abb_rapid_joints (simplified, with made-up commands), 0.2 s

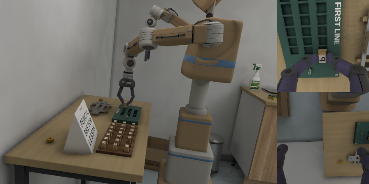R joints 120 28 -101 112 -83 25 83, 354 -208 307, 0 0 -100, 0 100 0, 126, tips 0 -74 146, 0 74 147. L joints 82 -7 -111 56 -69 4 -21, 418 69 59, -1 1 -100, 100 8 -1, 9, tips 0 12 146, 0 -13 147. Torso joints 635. Base. Camera 170 1370 443, 13 -96 -23, -98 -16 11
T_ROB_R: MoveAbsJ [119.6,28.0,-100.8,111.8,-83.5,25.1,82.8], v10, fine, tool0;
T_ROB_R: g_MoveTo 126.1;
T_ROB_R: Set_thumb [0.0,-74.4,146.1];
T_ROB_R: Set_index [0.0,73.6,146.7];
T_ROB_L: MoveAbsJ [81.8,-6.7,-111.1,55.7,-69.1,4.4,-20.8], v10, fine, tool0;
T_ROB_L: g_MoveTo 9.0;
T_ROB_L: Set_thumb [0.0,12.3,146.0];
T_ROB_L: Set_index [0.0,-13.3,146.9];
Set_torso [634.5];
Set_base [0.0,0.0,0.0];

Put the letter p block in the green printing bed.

T_ROB_R: MoveAbsJ [119.6,28.0,-100.8,111.8,-83.5,25.1,82.7], v10, fine, tool0;
T_ROB_L: MoveAbsJ [81.1,-6.9,-111.5,55.0,-68.2,3.8,-21.2], v30, fine, tool0;
T_ROB_L: g_MoveTo 0.0;
T_ROB_L: Set_thumb [0.0,7.7,144.4];
T_ROB_L: Set_index [0.0,-6.9,143.9];
Set_base [0.1,-0.3,0.0];
